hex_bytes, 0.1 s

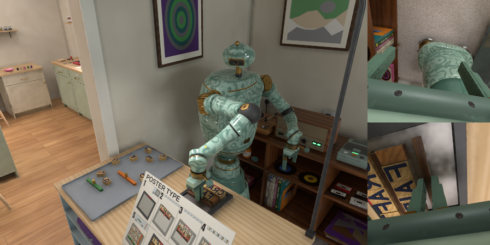R 37 818 936, 0 100 0, -72 0 -70, 11. L 621 949 1358, 0 100 0, -76 0 -65, 110. Base. Camera 1711, -2 42 91, 100 4 0

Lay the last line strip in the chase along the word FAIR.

7F980281B800800800FFF800800800800800800000800800800
